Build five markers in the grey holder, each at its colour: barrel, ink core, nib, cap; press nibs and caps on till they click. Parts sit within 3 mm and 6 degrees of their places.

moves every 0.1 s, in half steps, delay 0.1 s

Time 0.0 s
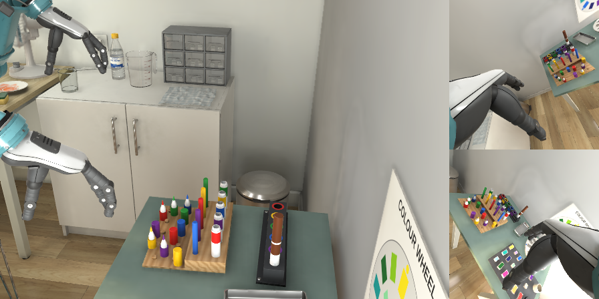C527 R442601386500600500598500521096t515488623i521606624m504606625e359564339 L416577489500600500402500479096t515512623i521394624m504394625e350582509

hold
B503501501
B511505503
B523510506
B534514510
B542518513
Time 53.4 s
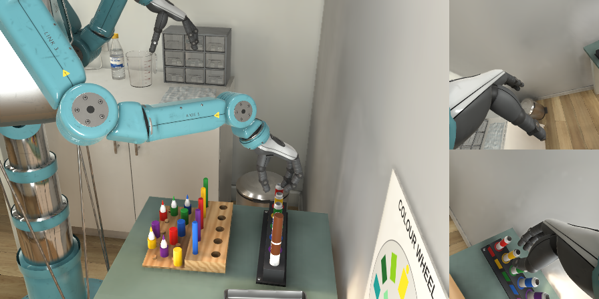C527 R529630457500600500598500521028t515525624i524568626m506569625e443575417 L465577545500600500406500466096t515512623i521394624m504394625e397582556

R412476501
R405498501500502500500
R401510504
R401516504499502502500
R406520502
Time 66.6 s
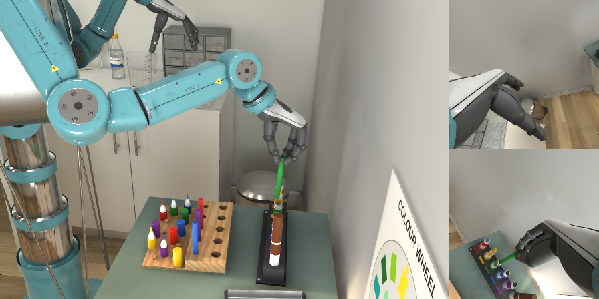C527 R531609446499600500598501521001t515538624i524555625m506554625e443571409 L465577545500600500406500466096t515512623i521394624m504394625e397582556

hold
hold
R500502500
R503506499
R506508499
R503510499
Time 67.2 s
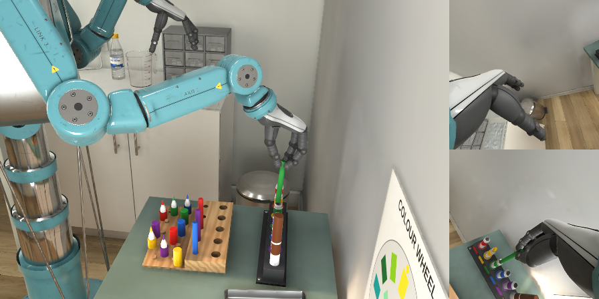C527 R531611446499600500598501521001t515538624i524555625m507554625e443571410 L465577545500600500406500466096t515512623i521394624m504394625e397582556

R500510500
R500512500
R500512500
R499510502
hold
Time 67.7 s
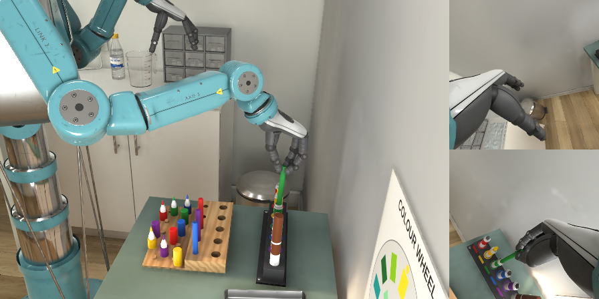C527 R532614446499600500598501521001t515538624i524555625m507554625e443572410 L465577545500600500406500466096t515512623i521394624m504394625e397582556

hold
hold
R497512498
R494528498
R496546500
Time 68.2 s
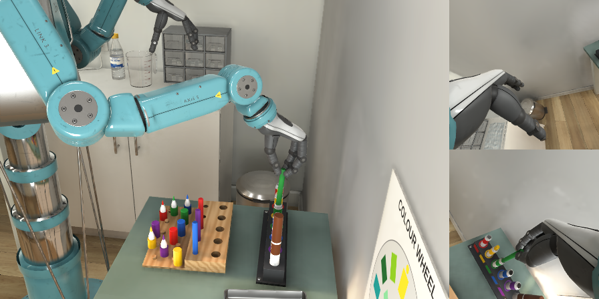C527 R531617446499600500598501521001t515538624i524555625m507554625e442572411 L465577545500600500406500466096t515512623i521394624m504394625e397582556

R497558501
R498564499
R498562499
R500548500
R500530500
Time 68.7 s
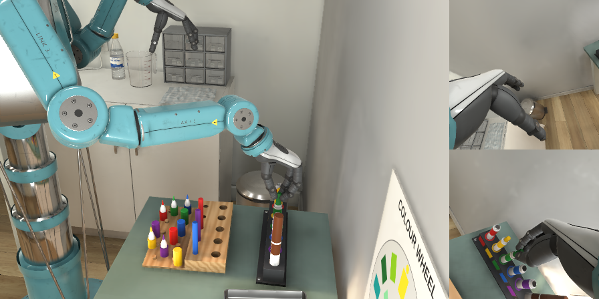C527 R530632446499600500598501521002t516538624i524555625m507554625e440575414 L465577545500600500406500466096t515512623i521394624m504394625e397582556

R499514502
R497506501500500500500
R498506499
hold
Rt500510497i499496499m500496499
R498502499t500503499i500499500m500499500
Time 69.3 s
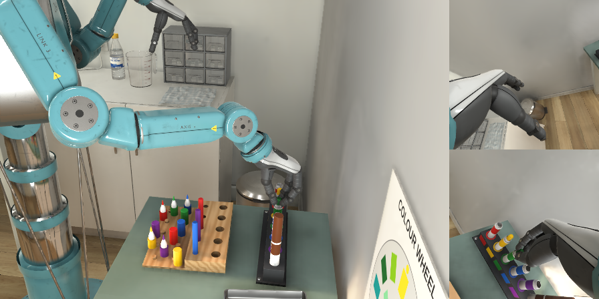C527 R531633446500600500598500521001t516538624i524555625m506554625e440575415 L465577545500600500406500466096t515512623i521394624m504394625e397582556

R498500499t500499500i500501500m500501500
Rt500499500i500501500m500501500
Rt500499500i500502500m500502500
Rt500498500i500503500m500503500
Rt500496500i500505500m500505500
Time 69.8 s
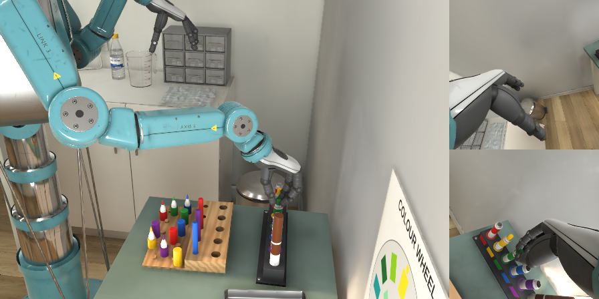C527 R531633446500600500598500521005t516536624i525556625m506555625e440575415 L465577545500600500406500466096t515512623i521394624m504394625e397582556

Rm500505500
Rt500498499i500504499
Ri500501500m500503501
Rt500498500i500502500m500506501
Rm500507501
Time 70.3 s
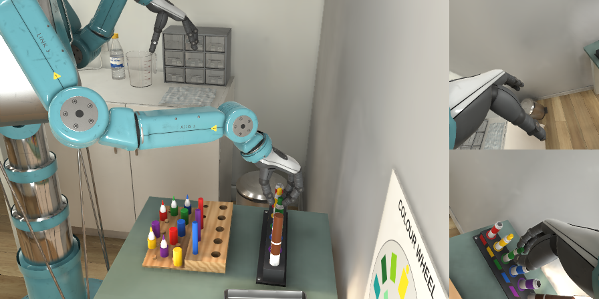C527 R530633446500600500598500521013t516533624i525562625m506560625e440575415 L465577545500600500406500466096t515512623i521394624m504394625e397582556

Ri499501500m500504500
Rm500499500
Rm500498500
hold
hold
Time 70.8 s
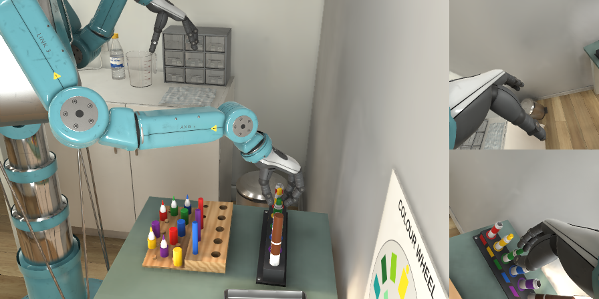C527 R530633446500600500598500521018t516530624i524563625m506564625e440575415 L465577545500600500406500466096t515512623i521394624m504394625e397582556

R494480501t500497500i500503500m500502500
R483460501
R451460500i500502500
R420472499500502500500
R400490501
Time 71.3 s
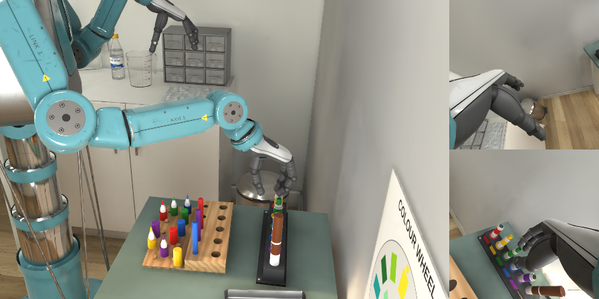C527 R523627446500600500598500521023t515528624i524566625m506566625e436576411 L465577545500600500406500466096t515512623i521394624m504394625e397582556

R395504502500502500500
R394512504
R396516503500502500500
R409524502
R429530500e441498489
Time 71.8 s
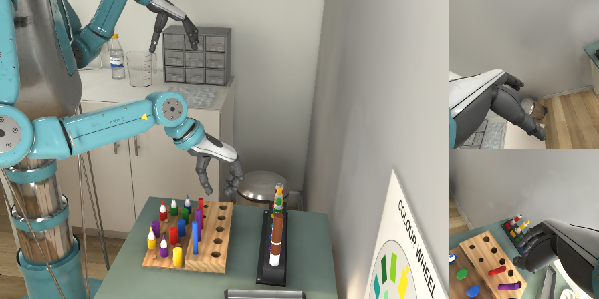C527 R495628447501600500598499519023t515528624i524566625m506566625e413578402 L465577545500600500406500466096t515512623i521394624m504394625e397582556

R460532501e467500496
R487530501e488504504
R500520500e500504504
Re502500501
hold
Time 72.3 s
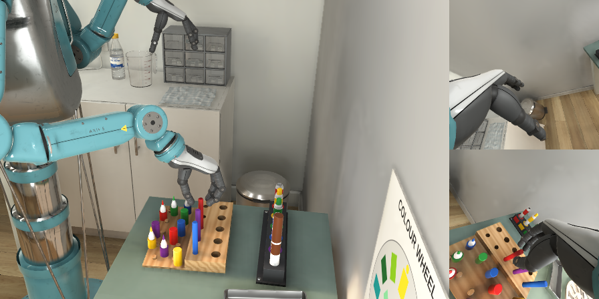C527 R488635447501600500598500519023t515528624i524566625m506566625e404579401 L465576545500600500406500466096t515512623i521394624m504394625e397582556

hold
Rt500503500i500498500m500497500
Rt500505500i500495500m500495500
Rm500495500
Rt500504500i500495500m500495500
Rt500504500i500495500m500495500
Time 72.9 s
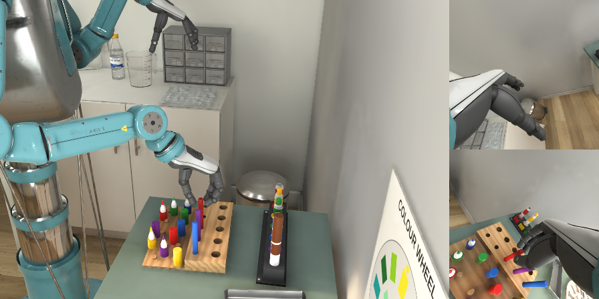C527 R488635447500600500598500519015t516532624i524561625m506561625e404579401 L465577545500600500406500466096t515512623i521394624m504394625e397582556

Rt500504500i500495500m500495500
Rt499504500i500495500m500495500
Rt499504500i500495500m500495500
Rt500499500i500494500m500494500
Rt500502499i500499499m500498499
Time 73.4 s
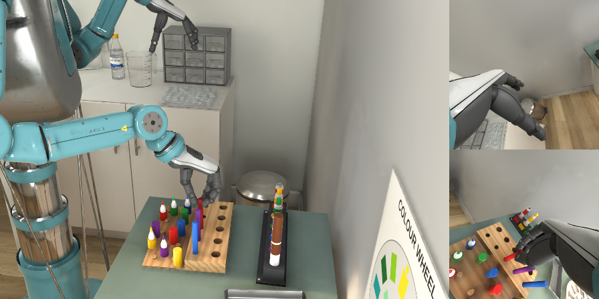C527 R488635447500600500598500519005t515535625i524555626m507555626e404579401 L465577545500600500406500466096t515512623i521394624m504394625e397582556

Rt501508497i499498498m500497497
Rt501515495i499497498m499497497
R499496502t501515495i498495498m499495497
R499478502500502500500t501513496
R500456500
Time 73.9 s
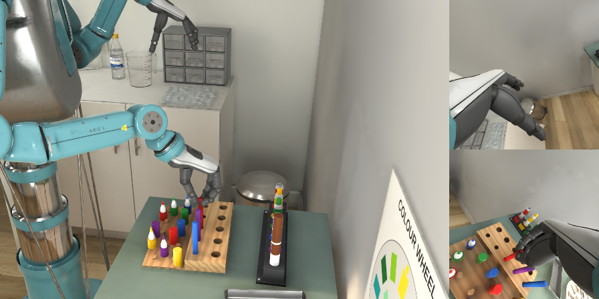C527 R488633447501600500598499518002t515538624i524555625m506554625e404579401 L465577545500600500406500466096t515512623i521394624m504394625e397582556

R506430502t501507498i499495498m500496498
R517410506500502500500
R538408515
R556418523499502502500t500508498
R571436530499502502500
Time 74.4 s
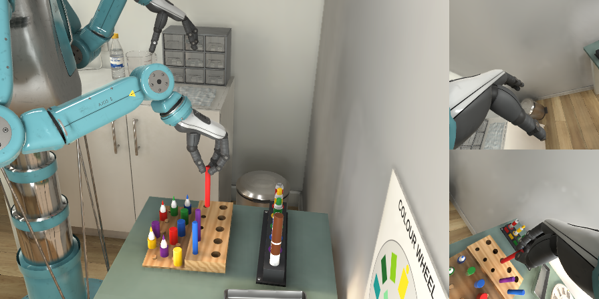C527 R494614449501600500599499517002t515537624i524555625m506554625e411577399 L465577545500600500406500466096t515512623i521394624m504394625e397582556

R585454534500504500500
R591470539
R593480540500502500500
R595490541500502500500
R593498540501504498500t501510496
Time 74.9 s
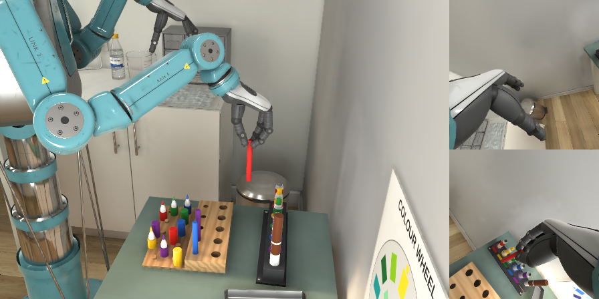C527 R520604460499600500599501514002t515537624i524555625m506554625e439576415 L465577545500600500406500466096t515512623i521394624m504394625e397582556

R580512534t501512496i499494498m500495498
R564526526
R538532515
R516530505
R503520502m499494497
